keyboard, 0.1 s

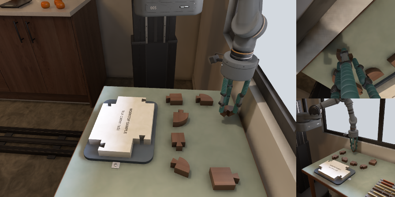R 281 503 612, 0 100 -1, -9 -1 -100, 39. Base. Camera 567, -1 60 80, 100 1 0

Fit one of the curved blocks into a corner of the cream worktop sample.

> a17 r12 w4 e2 x10
